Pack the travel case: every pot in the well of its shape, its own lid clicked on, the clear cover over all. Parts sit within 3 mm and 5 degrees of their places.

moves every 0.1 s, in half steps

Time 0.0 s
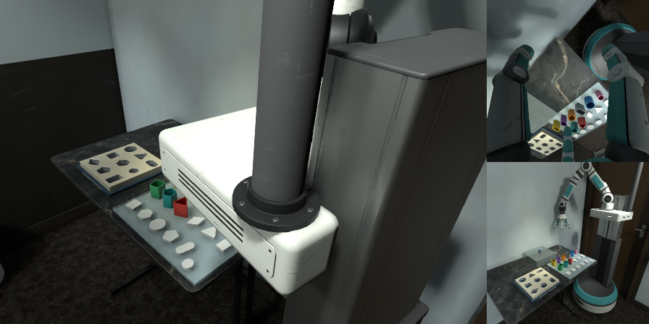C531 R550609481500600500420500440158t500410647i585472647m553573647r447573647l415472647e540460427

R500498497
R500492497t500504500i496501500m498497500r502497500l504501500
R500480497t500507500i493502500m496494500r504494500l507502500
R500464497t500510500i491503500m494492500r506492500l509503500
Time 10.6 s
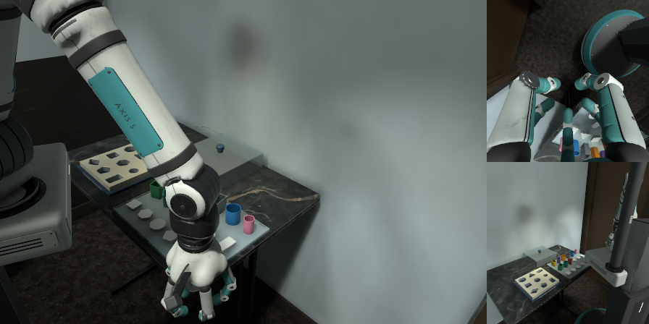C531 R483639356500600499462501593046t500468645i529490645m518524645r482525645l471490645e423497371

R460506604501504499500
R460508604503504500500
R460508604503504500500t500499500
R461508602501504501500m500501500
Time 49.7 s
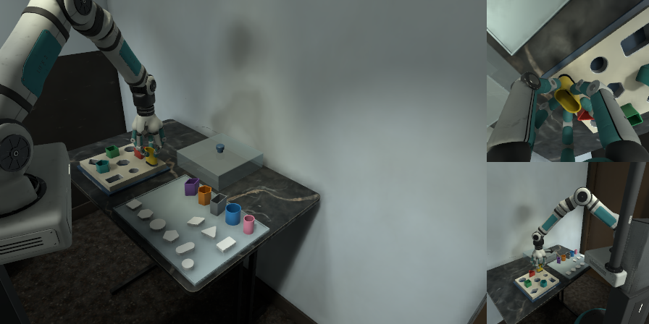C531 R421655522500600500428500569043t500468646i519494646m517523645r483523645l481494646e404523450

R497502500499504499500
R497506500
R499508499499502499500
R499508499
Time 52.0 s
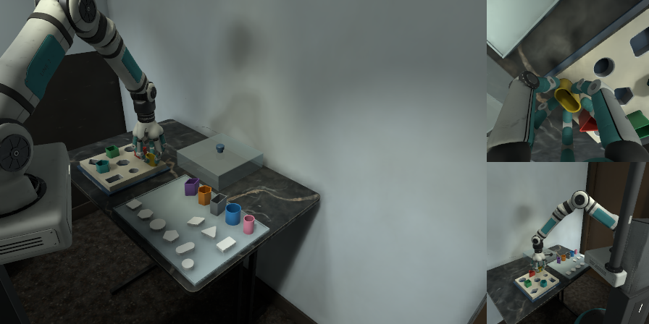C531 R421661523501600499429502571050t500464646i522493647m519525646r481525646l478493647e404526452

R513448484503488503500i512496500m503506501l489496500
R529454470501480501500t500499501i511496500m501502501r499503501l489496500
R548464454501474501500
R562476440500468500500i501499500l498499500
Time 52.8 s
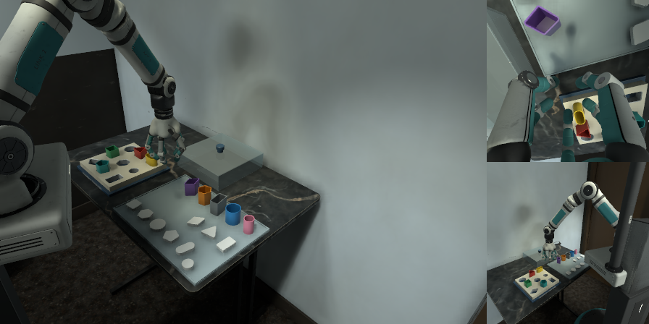C531 R442650503500600500407500538052t500465646i531490646m520527646r480528646l468490646e413514438

R571494433499464499500t500503499i497501499m498497499r502497499l503501499
R570496434500466500500t500499501i504499501m502503501r498502501l496499501
R562502440500468500500l497499501
R550512449499472499500
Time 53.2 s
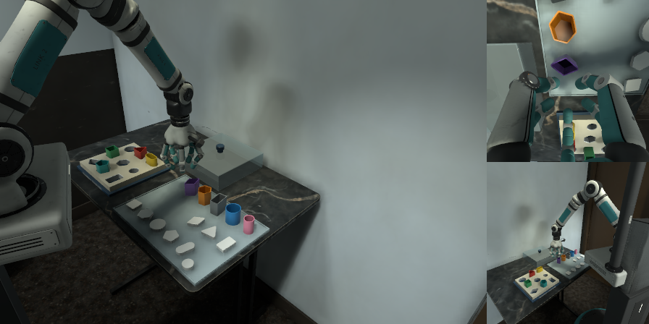C531 R457650490499600500401499513052t500465646i532490646m520527646r480527646l468490646e420511432

R535522464499478499500
R521528479500484500500
R508524489
R501516496500496497500
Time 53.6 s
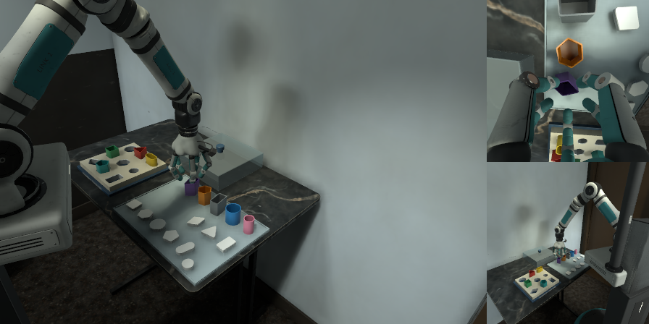C531 R462655485499600500400499501054t500465647i533489646m521528646r480528646l467489647e424514432

hold
R499502499500500500500
hold
hold
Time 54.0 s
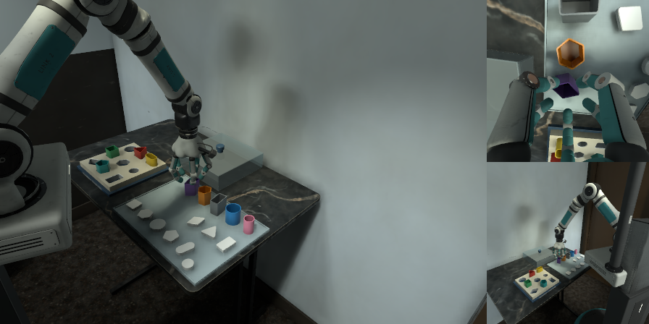C531 R462656485500600500400500500054t500465647i533489646m521528646r479528646l467489647e425515432

hold
R499506496
R499514496
R500522497501500499500
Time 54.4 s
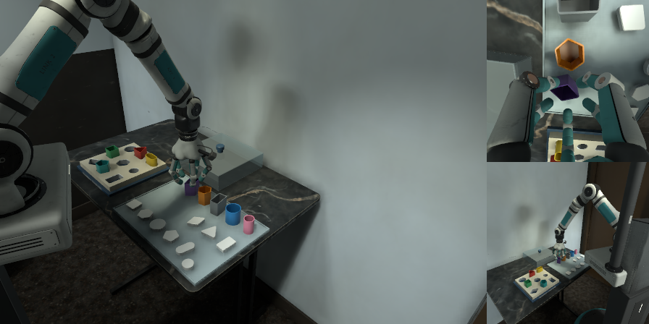C531 R462659485500600500400500500054t500465647i533489646m521528646r479528646l467489647e425515433

R500524500t500502500i499500500m499499500r501499500l502501500
R499520499t500505500i496501500m497496500r503496500l505502500
R499514499t500505500
Rt500505500i496501500m497496500r503496500l505501500
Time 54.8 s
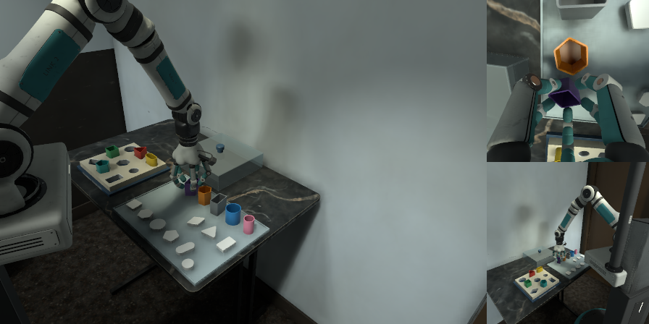C531 R462663485500600500400500500045t500470647i530490646m518525647r482525647l471491647e426518435

Rt500505500i496501500m497496500r503496500l505501500
Rt500505500i496501500m497496500r503496500l505501500
Rt500500499i496501500m500500499r503496500l501500500
Rt500499499i496501500m500500499r503496500
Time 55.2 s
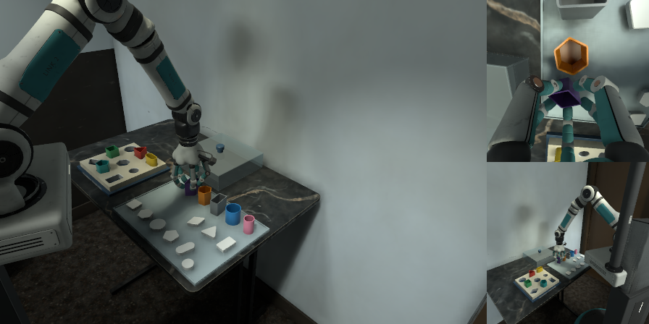C531 R462663485500600500400500500040t500471647i526492646m518524647r485520647l473491647e426518435

Ri496501500r503496500
Ri496502500r503496500
Ri496502500r503496500
Ri496502500r503496500
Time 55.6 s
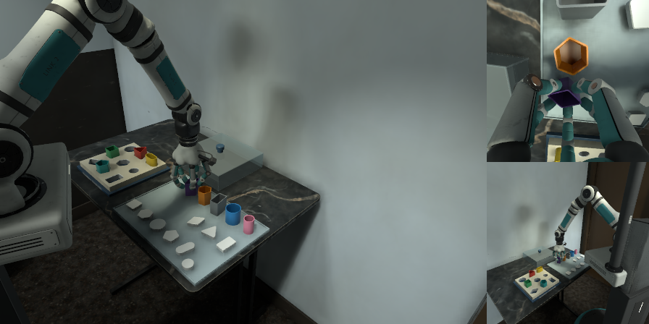C531 R462663485500600500400500500037t500470646i522493647m518524646r488517647l473491647e426518435

R500494497i495501500r500500499
R500476497t500502499i497501498m498497499r503496498l505502498
R497456497500502500500t500506498i492502496m495493497r506492495l510504496
R489446503500508500500t500507497i491503494m494492496r507490494l511504495
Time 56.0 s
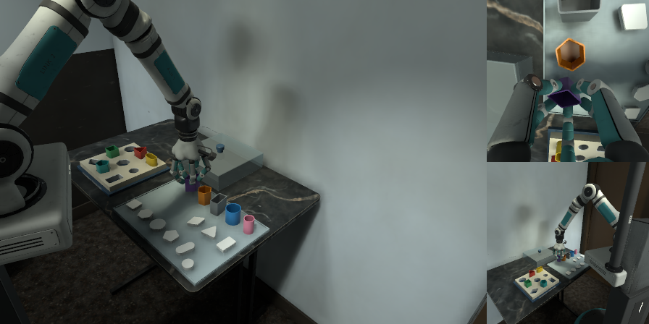C531 R462657485500600500400500501034t500471646i520493647m516523646r489516647l475492647e425515433

R475448506500514500500i491503495m495493497r506491495l510503496
R451458516500522500500
R430470526500530500500l510502496
R414480533500534500500t500507498i490504495m495493497r506490495l511502496
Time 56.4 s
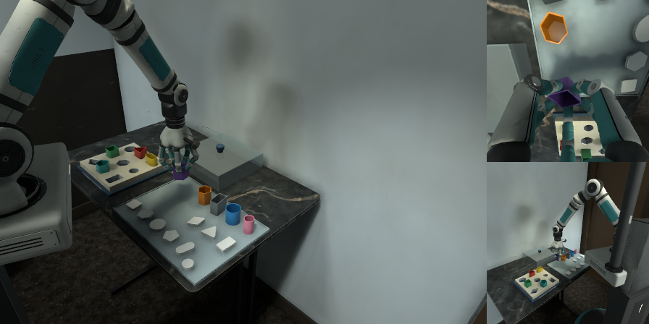C531 R450649490501600500402501520034t500472646i520493646m516522646r489515646l475492646e418510431

R408488533500536503500t500508497i489504494m494492496r506489494l512503495
R408490533500536503500t500509497i487505494m494491496r507488493l514503494
R408492533500534500500t500509496i487505493m494491495
R408492533500534500500
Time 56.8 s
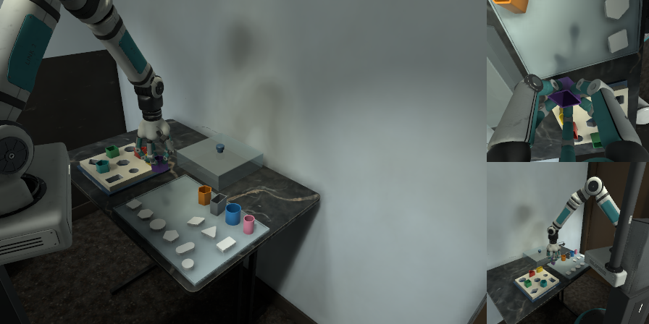C531 R430648497501600500410501544033t500472646i520493646m516522645r489515647l475492647e408508434

R408492533501536501500
R408492533501536501500
R407492535501536501500
R407492535501536501500
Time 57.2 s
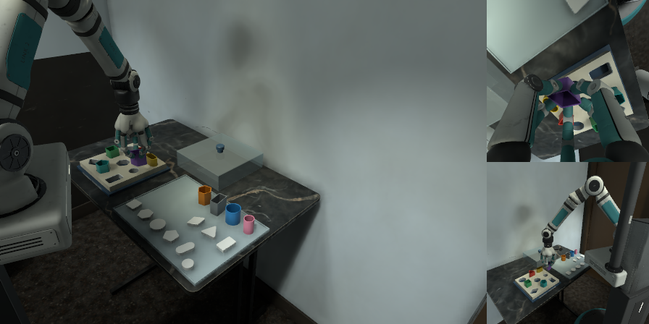C531 R411646505501600500425500566033t500472646i520493646m516522645r489515647l475492647e399508436

R408492533501536501500
R408492533499536501500
R408492533499534501500
R408492533501534501500
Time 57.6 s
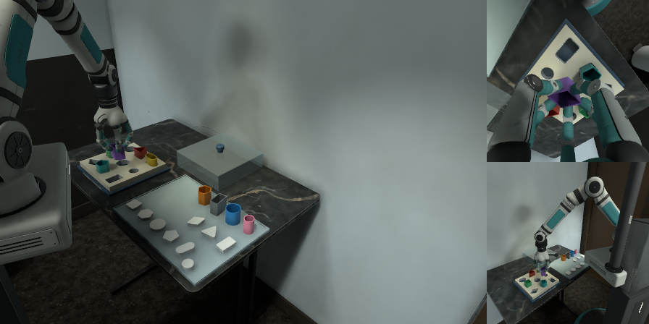C531 R391645513501600499445501583033t500472646i520493646m516522645r489515647l475492647e390510440

R408492533501536501500
R411496533501536501500
R414504533501534501500
R427518526501530501500
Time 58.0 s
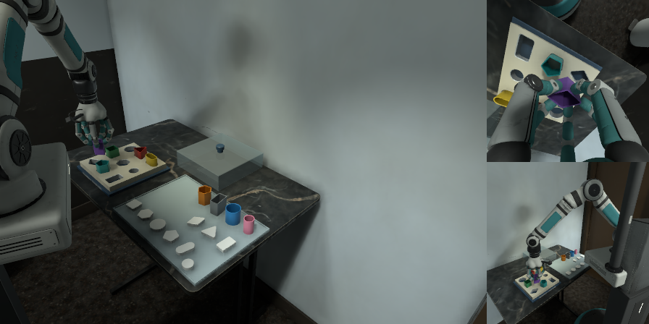C531 R372646520500600500468500595033t500472646i520493646m516522645r489515647l475492647e382514444

R444530520500526500500
R466536512500520500500m495491496r506487492l514502493
R484536504501514501500
R496528499501508501500
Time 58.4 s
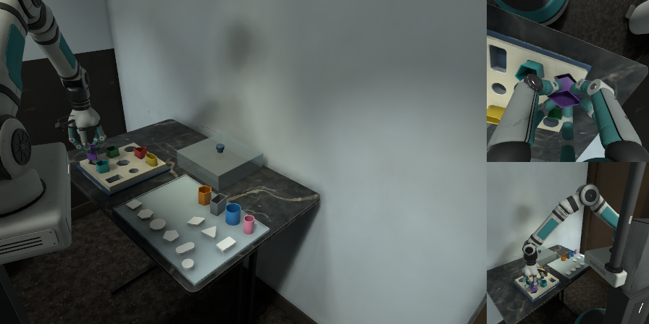C531 R366653523500600500482500598033t500472646i520493646m516522645r489515646l475492646e377520449

R499516499501504501500
R499508499
hold
R501500499
R501498499m496491496r506488493l514502494
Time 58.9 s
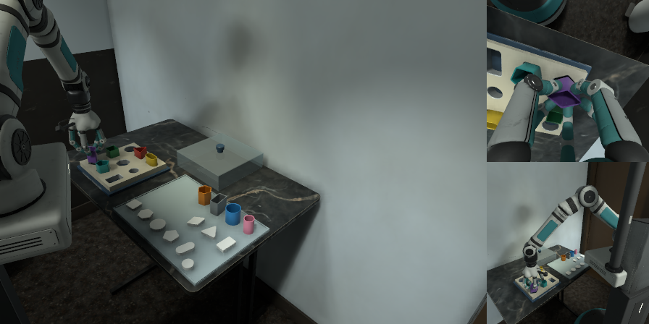C531 R366655523500600500482500598033t500472646i520493646m516522645r489515646l475492646e377522450

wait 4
R501498499
hold
hold
hold
R501500499500502500500
R503502500500508500500
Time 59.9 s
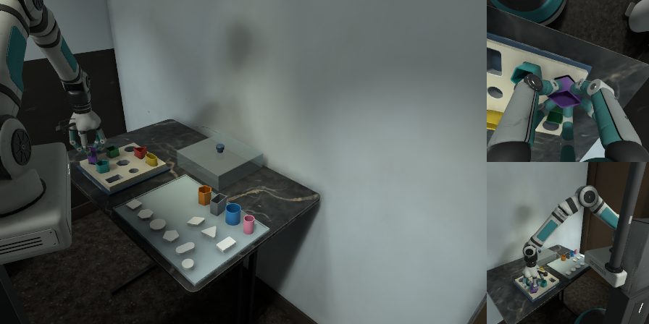C531 R366656523500600500484500599033t500472646i520493646m516522645r489515646l475491646e377522450

R503506500500508500500
R500508500
R500508500500502500500
R501508499
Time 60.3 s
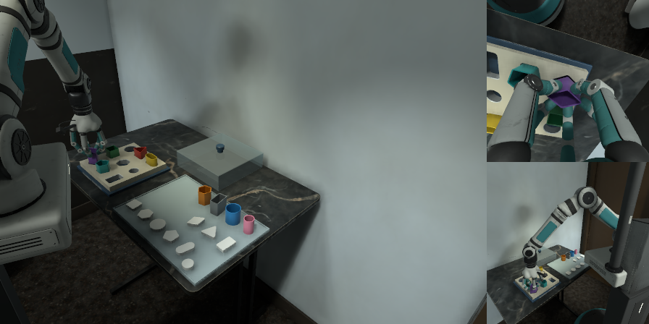C531 R366658523500600500487500599033t500472646i520493646m516522645r489515646l475491646e377523451

R501510496t500510496r505488494l514501494
R500510497
R500510497
R501508499
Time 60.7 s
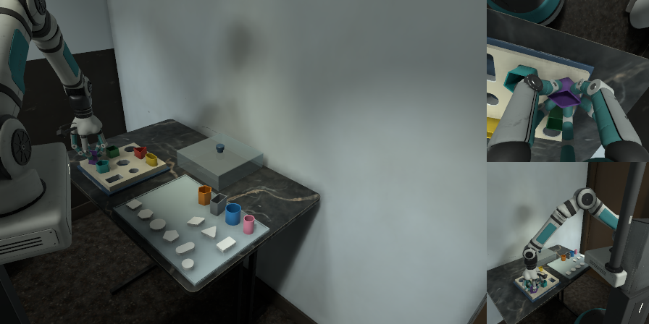C531 R366660523500600500487500599033t500472646i520493646m516522645r489515646l475491646e377524452

R500508497
R500508497
R500506497
R501502499
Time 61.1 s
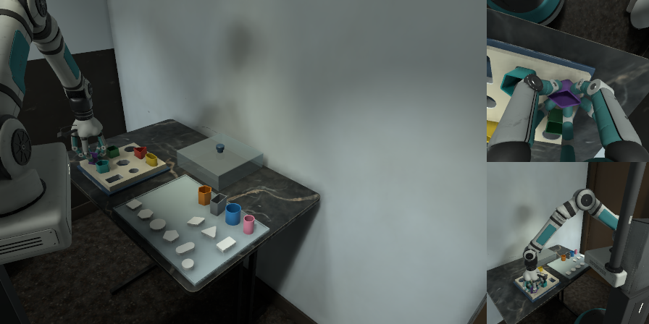C531 R366662523500600500487500599033t500472646i520493646m516522645r489515646l475491646e377525453

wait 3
R499500499t500505498i493502497m498496499r503494497l507501497
Rt500500499i499500500m500499500r500499500l501500500
R500500497t500499500i501500500m501500500r500501500l499500500
R501500499m501501500r499501500
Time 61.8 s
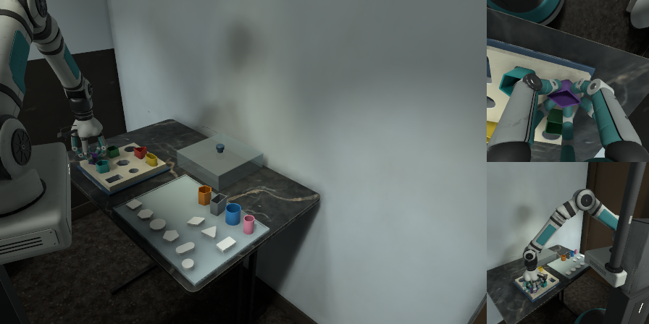C531 R366662523500600500487500599036t500470646i521493647m516523646r488516647l473491647e377526453

Rt500499500i501500500
R501496499m501501500r499501500l499499500
R500476497t500495500i505499500m503504500r497504500l495498500
R504456496t500495500i510497500m504505500r495507500l494498500
R518450490r493509500l496499500
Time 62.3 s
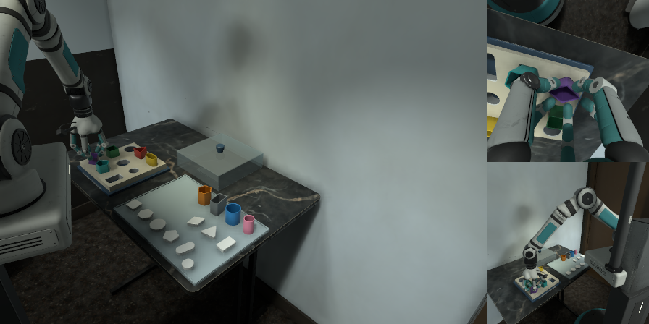C531 R366658523500600500487500599045t500465646i526492647m519526646r486519647l470490647e377523451

R538456481500498500500t500499500i506498500m501501501l499500500
R566468470t500498500i505498500m502502501r495507500l497499500
R586480461500498500500t500499500m501501500
R597488455500498500500
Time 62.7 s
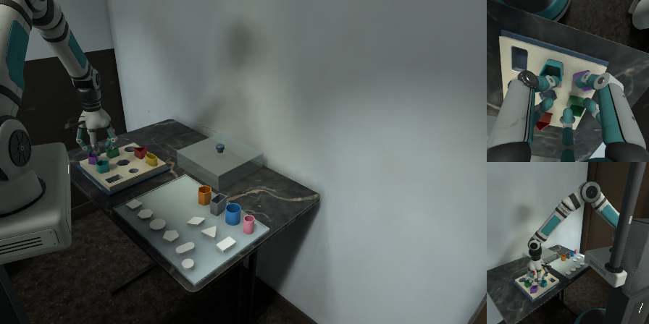C531 R379651518500600500486500599055t500463646i533489647m521529647r479528647l466489647e384516445

R599494454t500501500i501500500l499500500
R599496454500498500500
R599496454499496499500
R600496452
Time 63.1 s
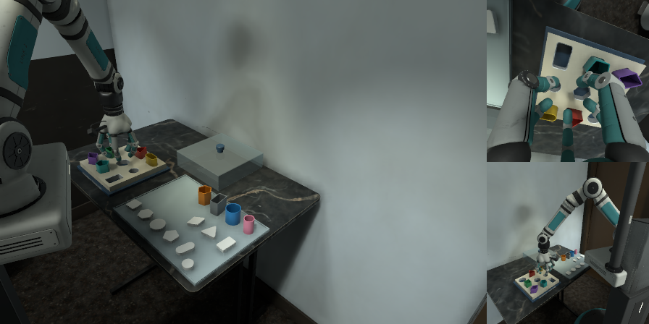C531 R400650508499600500484500599056t500464646i534489647m521529646r479529647l465489647e394511440

R598496451
R599496454500498500500
R597494455
R599496454500498497500
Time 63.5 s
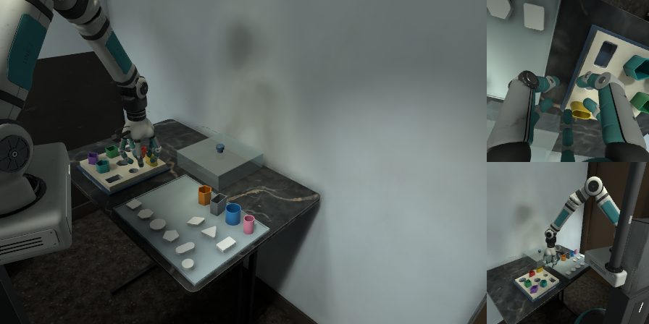C531 R422650498499600500482500598056t500464646i534489647m521529646r479529647l465489647e404509435

R599496454500498497500
R597496452499498499500
R597494452499498499500
R599494454
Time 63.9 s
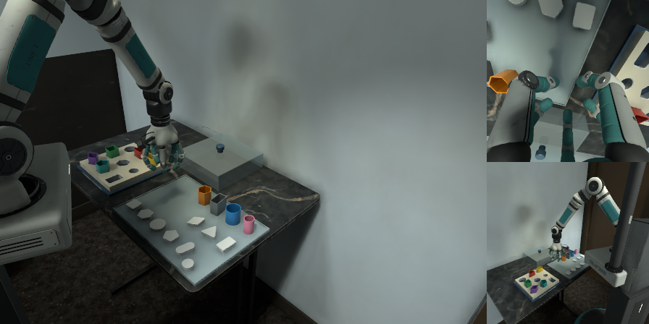C531 R443649489499600500481500598056t500464646i534489647m521529646r479529647l465489647e413508431

R599496454501498499500
R596498454501496499500
R591498455
R580504461499498499500
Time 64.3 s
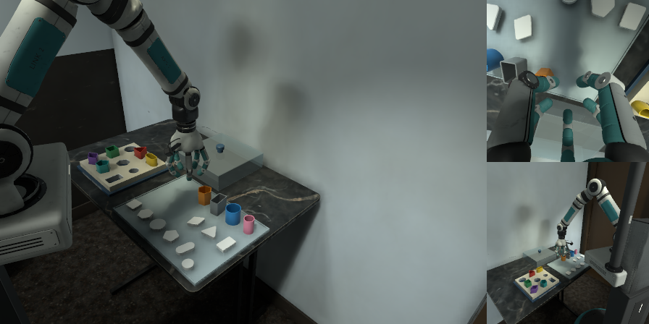C531 R464649479500600501479499598056t500464646i534489647m521529646r479529647l465489647e423509426

R566514467
R548524477
R528528486
R511524491
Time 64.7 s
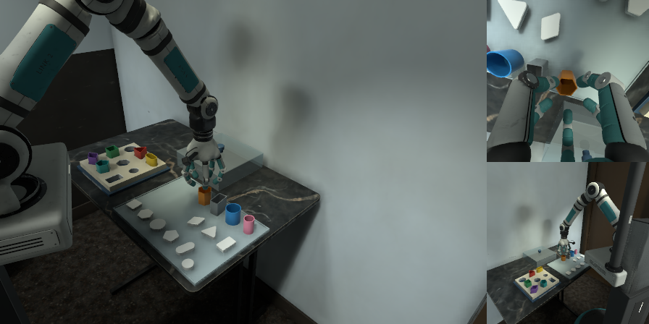C531 R475654475499600500478500598056t500464646i534489647m521529646r479529647l465489647e430513426

R501516496
R500506497
R499502499500498500500
hold
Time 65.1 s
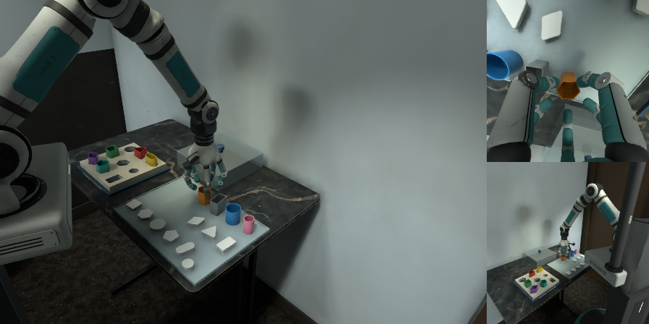C531 R475656474500600500478500597056t500464646i534489647m521529646r479529647l465489647e431515427

hold
hold
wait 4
R499506496501502499500
R499516496
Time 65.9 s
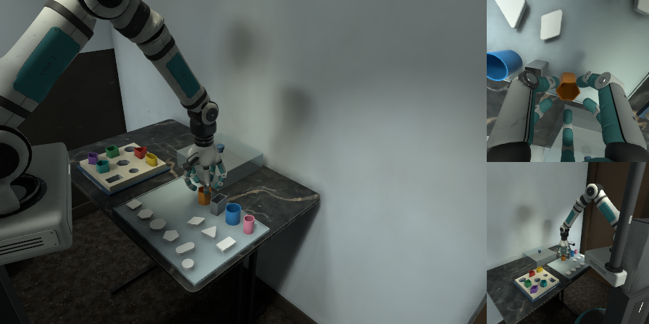C531 R475657474500600500478500598056t500464646i534489647m521529646r479529647l465489647e431515427

R499524496
R499526499t500501500i498501500m499500500r501499500l502501500
R499520499t500504500i495502500m497497500r503496500l505502500
R499512499
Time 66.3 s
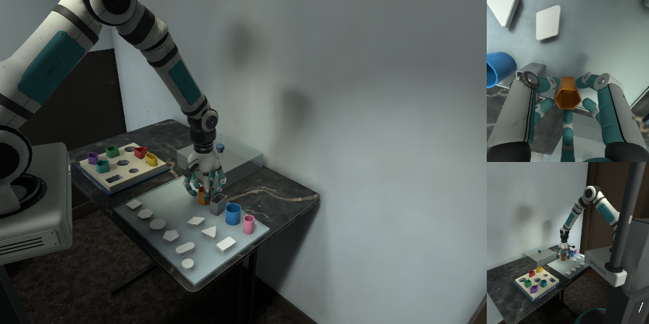C531 R475663474500600500478500598051t500467646i531490647m520528646r480527647l468490647e433518429

R500504497t500504500i495501500m498497500r503496500l505502500
Rt500504500i495501500m498497500r503496500l505502500
Rt500504501i495501500m498497501r503496500l505501500
Rt500504501i495502500m498497501r503496500l505501500
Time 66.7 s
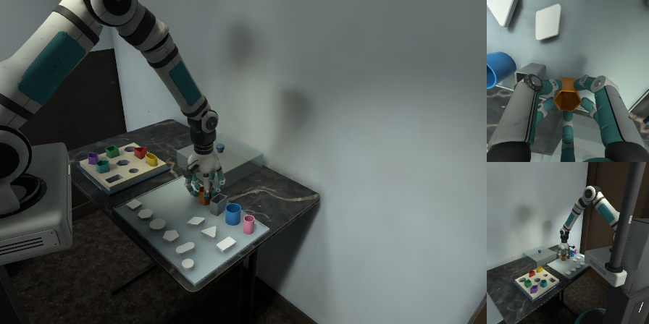C531 R475663474500600500478500598043t500471647i527491647m517524647r483523647l472491647e433518430

Rt500499500i500500499m497496500r500500499l501500499
Rt500499499i500500499m498497499r500500499l500500499
Rt500506498i492502497m497495497r505494497l507502497
R499494499t500511496i487504495m494492495r508490495l513504495
R497478500t500513495i484506493m491488493r510487493l517505493
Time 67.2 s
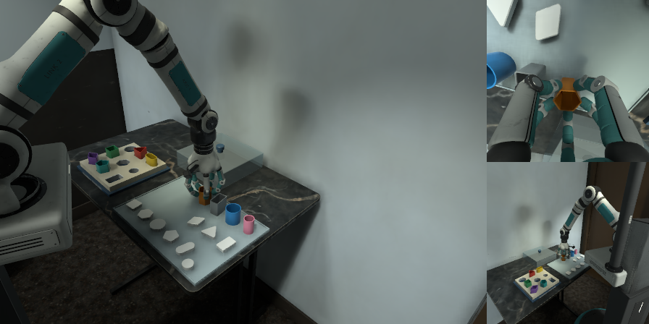C531 R475663474500600500478500598040t500472647i527491647m516523646r484523646l473492647e433518429

R492460503500502500500
R472456514500504500500t500511496i484505493r509487494
R449462526500504500500
R428474539500506500500
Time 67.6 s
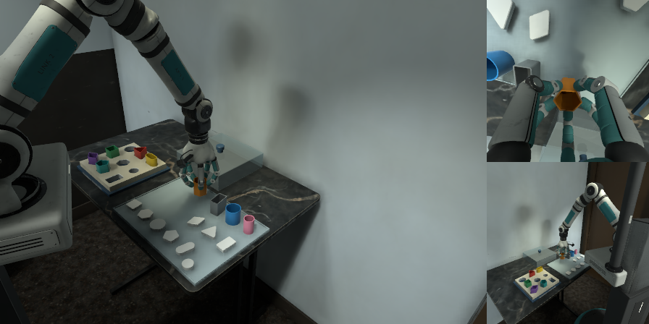C531 R469655477500600500480500598039t500473647i527492647m516523646r484522646l474492647e427513428

R417480548500508500500
R411486550500508500500
R411488550501506501500
R410492552500506503500
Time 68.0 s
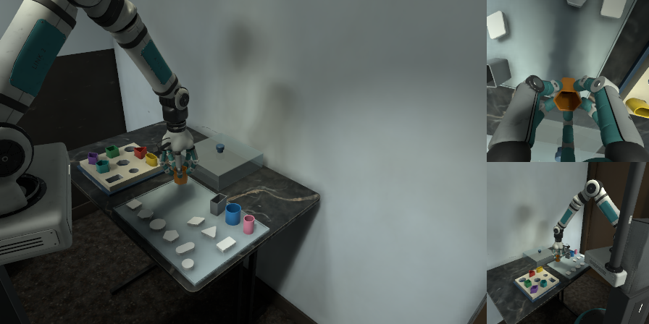C531 R451652488501600500486500599039t500473647i527492647m516523646r484522647l474492647e418511432

R410492552500508503500
R410490552501508501500
R410490549501508501500
R410490549500508500500
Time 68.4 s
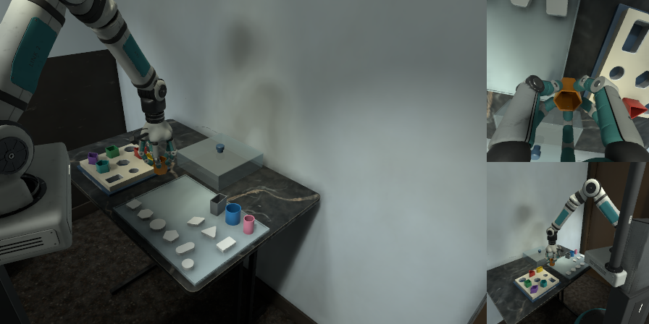C531 R432651500500600500492500600039t500473647i527492647m516523646r484522647l474492647e408511437

R410490552500508500500
R410490552501506501500
R411490550501506501500
R413492549501508501500t500511495m493488494l514505493
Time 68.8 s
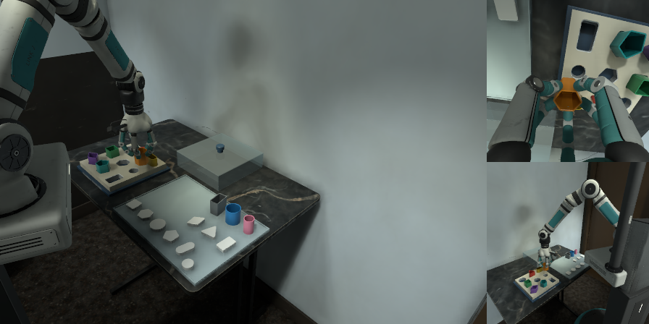C531 R413649511500600500497500600039t500473647i527492647m516523646r484522647l474492647e399513441

R417496548501508501500
R427502540501506501500
R440510533501504501500
R458520523500504500500
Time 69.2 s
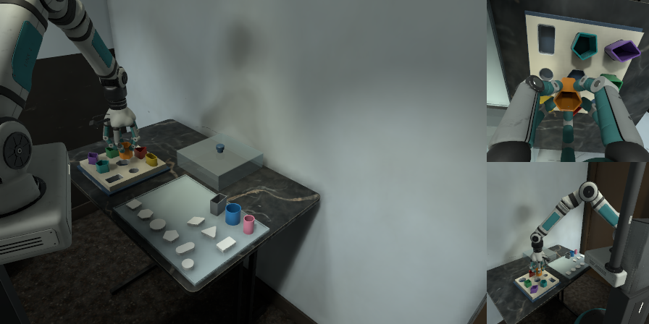C531 R397650521500600500502500600039t500473647i527492647m516523646r484523647l474492646e392517446

R476526513
R489524503501502501500
R497516500
R501506499
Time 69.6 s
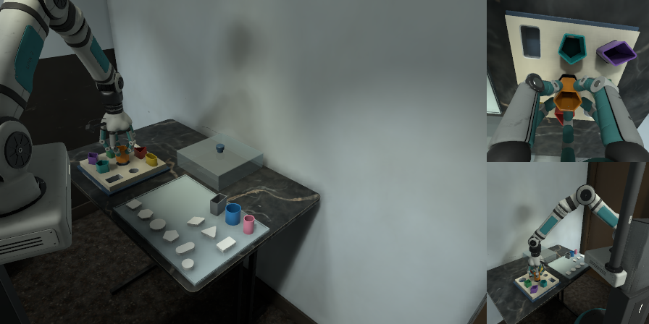C531 R393655522500600500504500600039t500473647i527492647m516523646r484523647l474492646e391520450

hold
hold
hold
R499500496
R497504494500504500500
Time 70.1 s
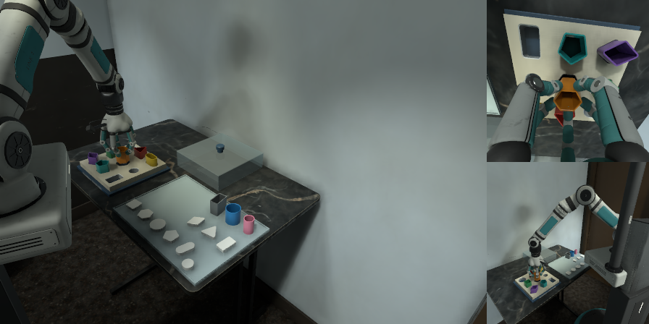C531 R394656522500600500504500600039t500473647i527492647m516523646r484523647l474492646e391520450

R497506494
R500508497
R499510499
R499510499
